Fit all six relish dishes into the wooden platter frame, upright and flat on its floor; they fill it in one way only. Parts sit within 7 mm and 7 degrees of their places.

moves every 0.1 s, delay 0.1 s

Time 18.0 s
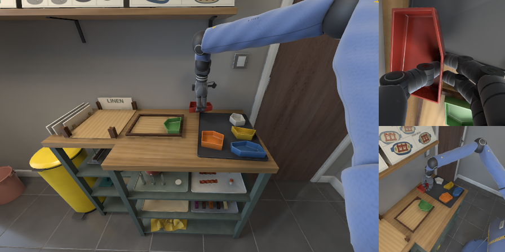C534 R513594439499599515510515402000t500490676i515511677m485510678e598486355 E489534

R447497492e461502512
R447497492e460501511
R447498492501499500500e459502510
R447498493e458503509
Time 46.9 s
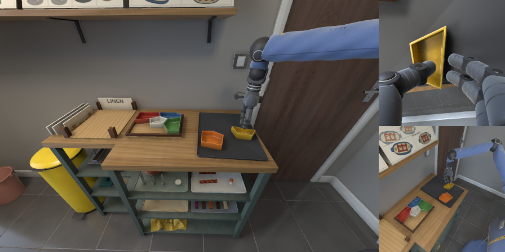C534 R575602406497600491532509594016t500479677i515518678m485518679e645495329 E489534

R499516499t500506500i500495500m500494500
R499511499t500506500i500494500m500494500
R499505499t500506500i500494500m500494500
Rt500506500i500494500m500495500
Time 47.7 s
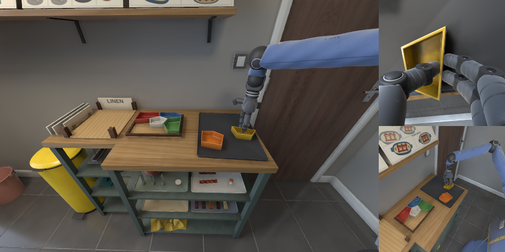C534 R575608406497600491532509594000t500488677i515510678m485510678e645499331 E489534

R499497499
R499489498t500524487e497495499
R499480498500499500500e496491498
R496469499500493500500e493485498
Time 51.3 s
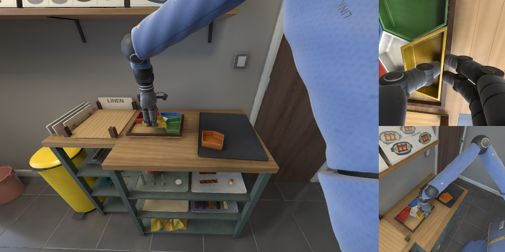C534 R454594402501600508495508400000t500489676i515510677m485509678e545462347 E489534

R500498499501500500500
hold
R499499499
R498501500498499500500
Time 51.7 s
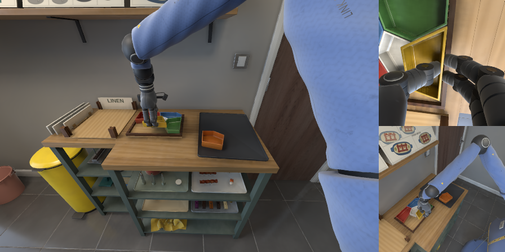C534 R454594402500600509495509401000t500489676i515510677m485509678e545462347 E489534

R498504501497498499500
R498508502497498499500
R498512500
R499514499
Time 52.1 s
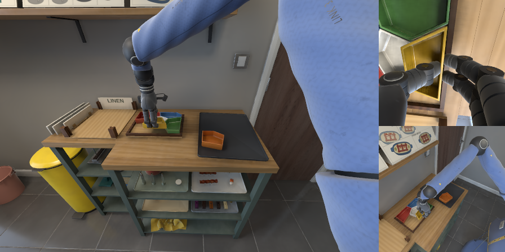C534 R454597402501600505498505400000t500489676i515510677m485509678e544464349 E489534

R500513499e501515512
R500512499e504518515
R500512499e504518515
R500510498
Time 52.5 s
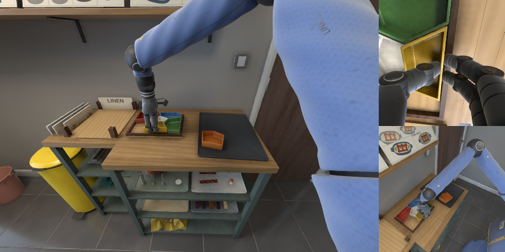C534 R454603402501600505498505400000t500489676i515510677m485509678e545469353 E489534

R500507498
R500502499
hold
hold
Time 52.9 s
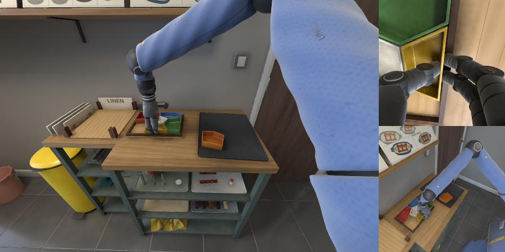C534 R454606402501600505498505400000t500489676i515510677m485509678e545473356 E489534

Rt500512494i500491496m500490495
R499499499t500499500i500499500m500499500
Rt500499500i500501500m500501500
R499498498t500498500i500503500m500503500
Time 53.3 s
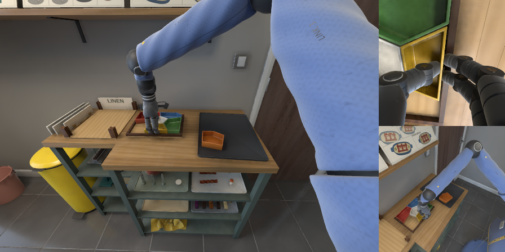C534 R454606402501600505498505400000t500487677i515511678m485509678e545473356 E489534

Rt500497500i500504500m500504500
R500496499t500493500i500508500m500510500
R500488499t500490500i500509500m500511500
R501479498500499500500
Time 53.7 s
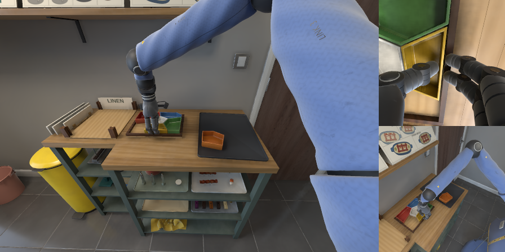C534 R454606402501600505498505400012t500482677i515516678m485516678e546472355 E489534

R510472496500494500500t500496500
R523470494501489500500
R539477491501484500500i500501500e536479483
R549487489501481500500e550490490
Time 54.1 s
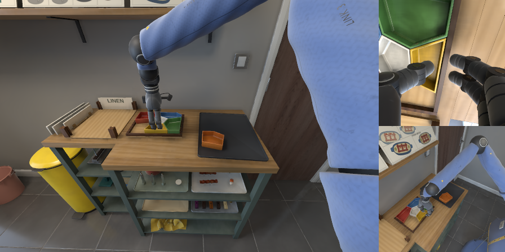C534 R461595401500600506509506401024t500476677i515522678m485522678e552466351 E489534

R554494488501478500500e560502496
R555498489501477500500
R554499488501476500500
R554499487501476500500e553496482
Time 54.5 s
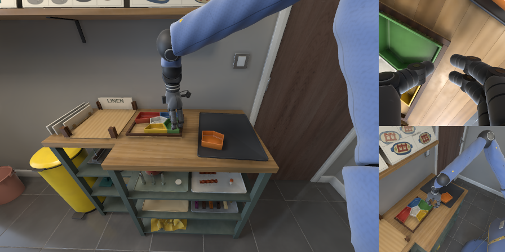C534 R483593396497600508540508409024t500476677i515522678m485523678e576463345 E489534

R554498487501476500500e553498480
R555498488501476500500e554501479
R555499488500476500500e554504477
R555499488500476500500e553505475
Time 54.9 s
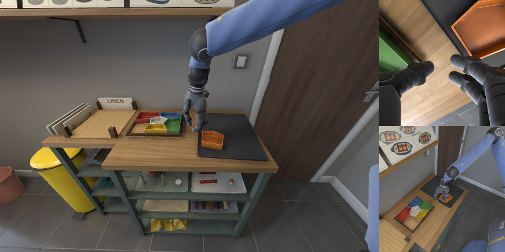C534 R507593391493599508570511429024t500476677i515522678m485523678e599462336 E489534

R554499488500477500500e552507474
R553499488501479500500e552512475
R549503489500481500500e556529484
R543506490500484500500e557545494
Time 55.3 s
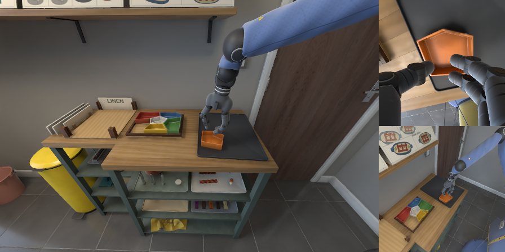C534 R530593386489599506589512455024t500476677i515522678m485523678e622465324 E489534

R530510494500488500500e544545502
R516511497500493499500e526535507
R505507498500497499500e510520507
R500502498500499499500
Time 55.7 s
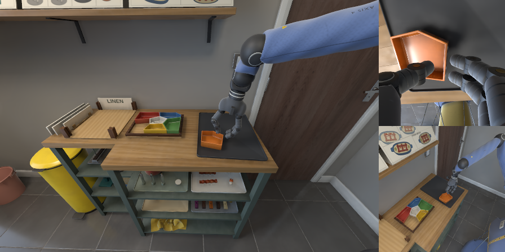C534 R540597383487599504594513470024t500476677i515522678m485523678e640481323 E489534

hold
hold
hold
hold
R499505499t500505500i500496500m500495500e504513506
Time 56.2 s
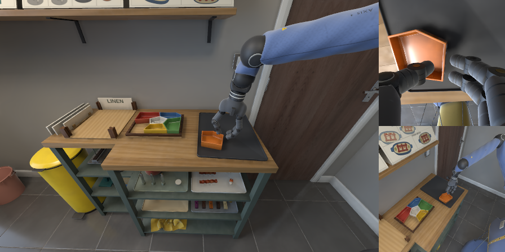C534 R541598383488599504595513470024t500476677i515522678m485523678e641483324 E489534

R499512499499500499500e507524513
R500517500t500505500i500496500m500495500e509531516
R500518500t500505500i500496500m500495500e509529513
R500516499t500505500i500496500m500495500e507522509
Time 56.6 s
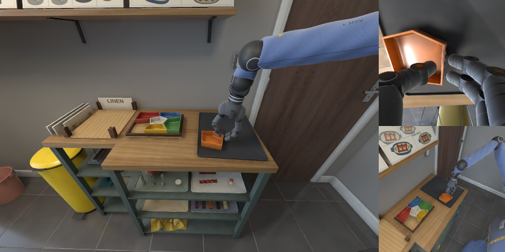C534 R541602383488599503595512470015t500481677i515519678m485518678e643490328 E489534

R499512498t500505500i500496500m500495500e504513505
R499505498t500505500i500496500m500495500e504506501
Rt500505500i500496500m500495500
Rt500501500i500496500m500495500
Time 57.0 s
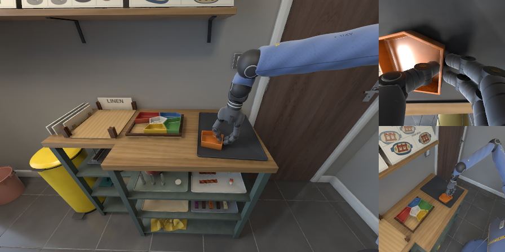C534 R541608383488599503595512470005t500486677i515514678m485513678e644495330 E489534

Ri500496501m500499500
Rt500499499i500499500m500500499
Rt500512495i500494497m500492496
Rt500521490i500488493m500485493
Rt500527486i500482491m500479491
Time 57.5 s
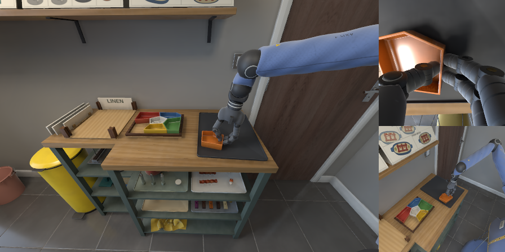C534 R541608383488599503595512470000t500488676i515511678m485510678e644496330 E489534

hold
hold
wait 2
R499497499
R499490499
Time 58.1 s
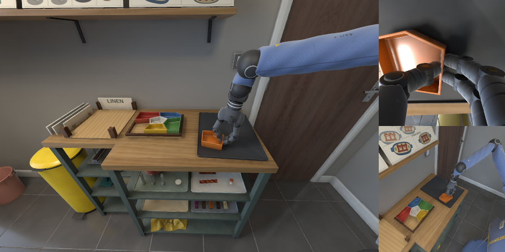C534 R541608383489599503595512470000t500490676i515511677m485510678e644495330 E489534

R498481499501501500500
R496469499501503501500
R490461500500506501500e496484493
R476463502500510500500e482479503
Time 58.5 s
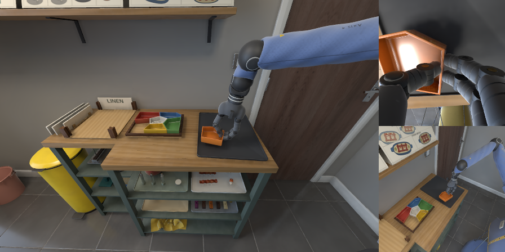C534 R540599383488599504594513467000t500490676i515511677m485510678e644493329 E489534

R460471505500513500500e469478513
R450483507500515500500e461483522
R447490508500516500500e458487525
R446496507500517501500e456491526
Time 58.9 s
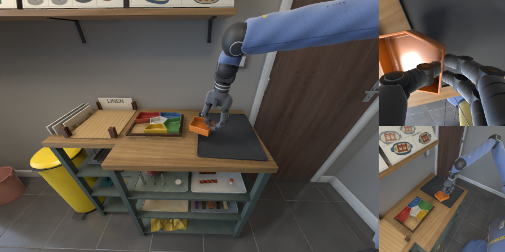C534 R524590386490599506585511449000t500490676i515511677m485510678e631483334 E489534

R445497507501518501500e455493525
R446497507501518501500e454494524
R446498507501518501500e453496523
R445498507501518501500e450498522
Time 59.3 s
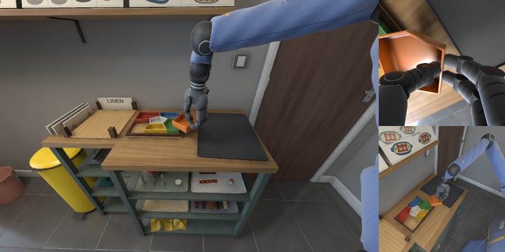C534 R501589390492599508569511429000t500490676i515511677m485510678e610478345 E489534

R445499507501518501500e450499520
R446498507501518501500e449500517
R446498507501519501500e448501516
R446498507501519501500e446503514
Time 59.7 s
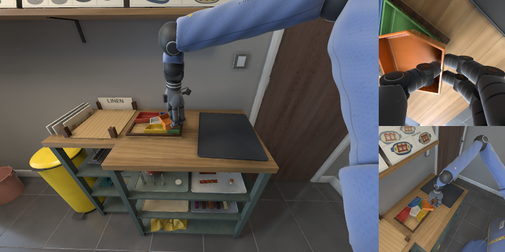C534 R478589394495599510548511413000t500490676i515511677m485510678e587476353 E489534

R445498507502518501500e445503512
R445499507502517500500e444505510
R445498507501517500500e443506508
R446499507501516501500e443508506
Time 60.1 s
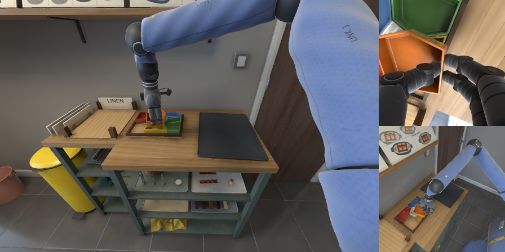C534 R456589398498599512523512403000t500490676i515511677m485510678e563477358 E489534

R447500507501515501500e442502499
R452503506502513500500e444497493
R459506505502511500500e452502495
R473509503501508501500e469509501
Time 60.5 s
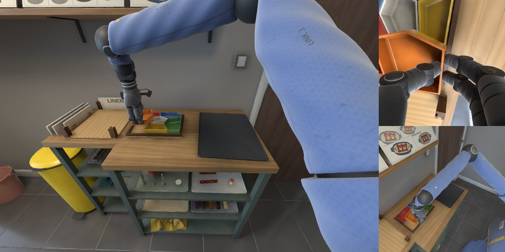C534 R435591402501599512502512401000t500490676i515511677m485510678e538478358 E489534

R486511502501505501500
R496507501
R499501499
R499497498501500500500t500524487i500481491
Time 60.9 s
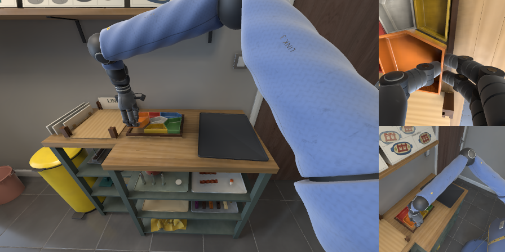C534 R429595403501599513495513401000t500490676i515511677m485510678e529481358 E489534

hold
R499499498501500500500
R500501498502499501500
R501504498502498501500
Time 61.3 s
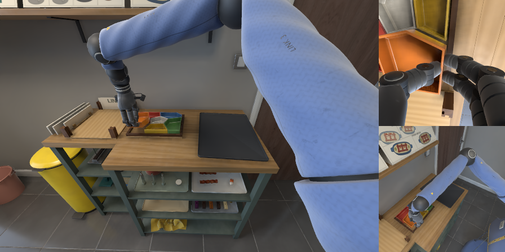C534 R429595403501599513495513401000t500489676i515511677m485510678e530480359 E489534

R500508498502498501500
R499511499
R499513499
R500513499
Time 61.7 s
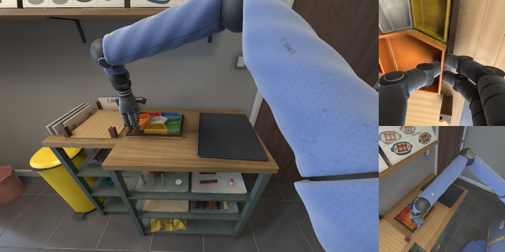C534 R429599403499599515497515401000t500489676i515511677m485510678e531482360 E489534

R500512498
R499510499
R499508499
R499506499
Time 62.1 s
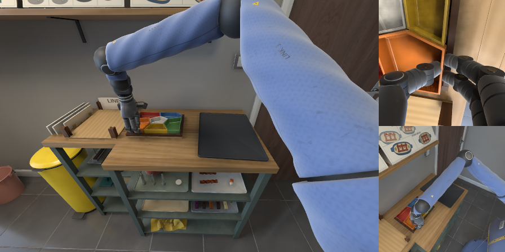C534 R429605403500599515497515401000t500489676i515511677m485510678e531486362 E489534

hold
hold
hold
R499499498500500500500t500512495i500490496m500490496
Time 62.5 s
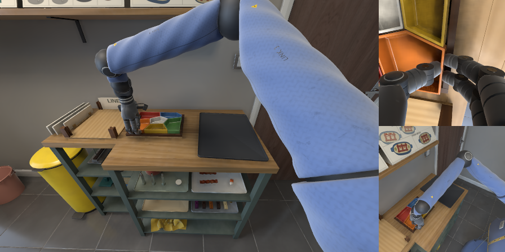C534 R429606403500599515497515401000t500489676i515511677m485510678e531487363 E489534

R499498499t500499500i500499500m500499500
Rt500499500i500501500m500501500
R499498499t500498500i500503500m500503500
R499497498t500498499i500504499m500504499
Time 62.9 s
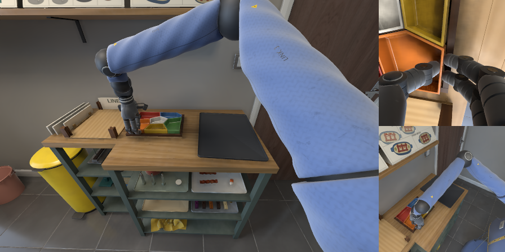C534 R429606403499599515497515401002t500487677i515512678m485511678e531487363 E489534

R500495498t500493499i500508500m500509500
R500490499t500482499i500516500m500516500
R499482499t500476500i500523501m500522500
R499471498499500500500t500481500m500519500e500486491
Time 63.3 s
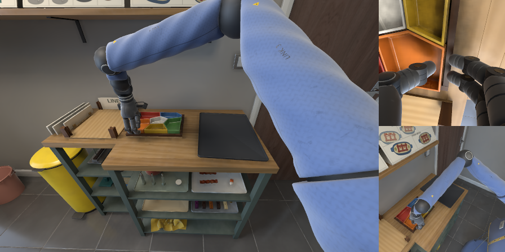C534 R429604403499599515497515401026t500474676i515523677m485523678e531486362 E489534

R500462496498500500500
R501456490494500499500
R502455484491500499500e500482488
R503461480491500499500e498475482
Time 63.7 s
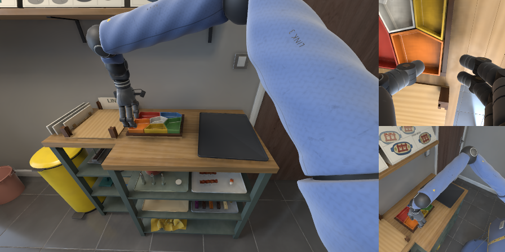C534 R430587400499600509497509400056t500460676i515538678m485538678e532478358 E489534

R503468477493500499500e499475481
R502476479495500499500e500484487
R501484485
R501493492
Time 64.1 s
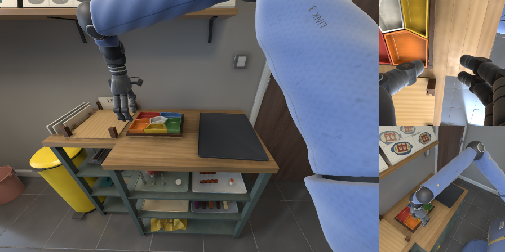C534 R431575392500600501497501400056t500460676i515538678m485538678e533468351 E489534

R500498497
hold
hold
hold
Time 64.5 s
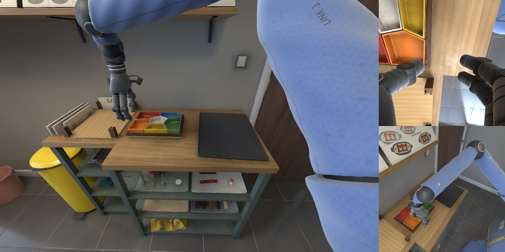C534 R431574391500600500497500400056t500460676i515538678m485538678e533467350 E489534

hold
hold
hold
hold
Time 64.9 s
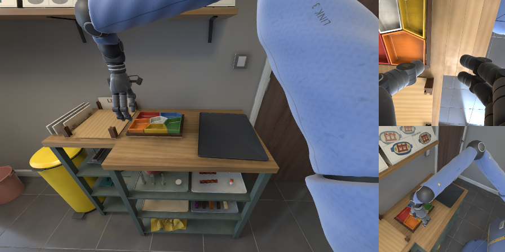C534 R431574391500600500497500400056t500460676i515538678m485538678e533467350 E489534

hold
hold
hold
hold
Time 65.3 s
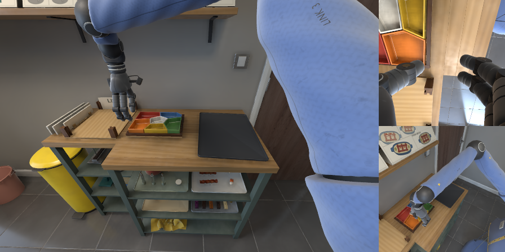C534 R431574391500600500497500400056t500460676i515538678m485538678e533467350 E489534

done
